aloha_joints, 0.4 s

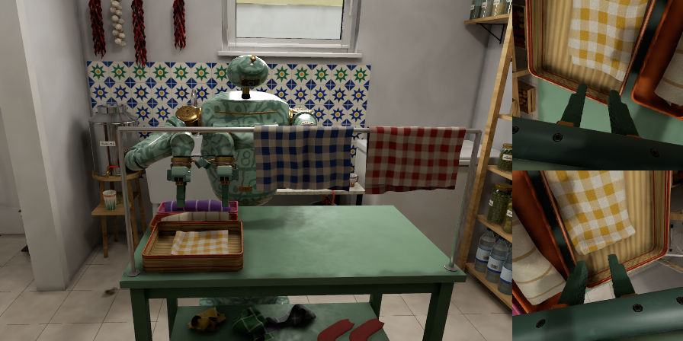R joints 64 43 -48 119 104 -132 15, 502 -219 132, 35 -1 -94, 94 0 35, 30. L joints 100 0 -93 87 104 -106 32, 502 -73 134, 35 1 -94, -94 0 -35, 31. Torso joints 299. Base. Camera 1602 -26 596, -95 5 -30, 4 100 2
[1.740, -0.004, -1.616, 1.525, 1.810, -1.847, 0.561, 0.28, 1.109, 0.758, -0.845, 2.078, 1.808, -2.309, 0.259, 0.27, 0.299, 0.000, 0.000, 0.000]

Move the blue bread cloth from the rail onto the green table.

[1.762, 0.010, -1.612, 1.550, 1.823, -1.859, 0.577, 0.28, 1.136, 0.760, -0.855, 2.092, 1.825, -2.319, 0.284, 0.27, 0.299, 0.000, 0.000, 0.000]
